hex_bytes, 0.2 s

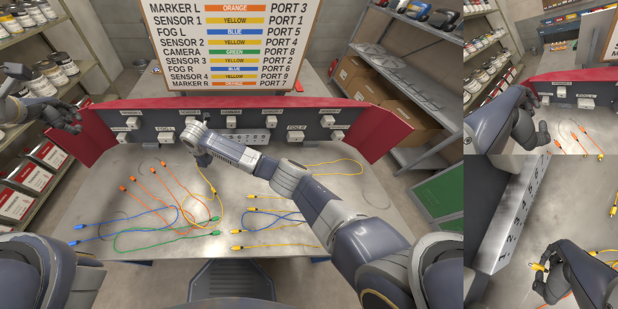R -153 561 431, -63 69 36, 73 68 -2, 3, tips 19 34 106, 20 58 108, 6 46 62, -11 43 55, -22 42 51. L -443 329 364, 33 93 19, 51 0 -86, 15, tips 17 -26 106, 17 -68 107, 6 -43 74, -10 -40 66, -22 -39 59. Base. Head 0 52. Camera 1433, 0 79 61, 100 0 0

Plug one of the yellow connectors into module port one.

8537FD81F800800800FFF800800800800800800800800800800800800800800800800800800800800800D74800800800800800800800800800800800800800800800800800800800800
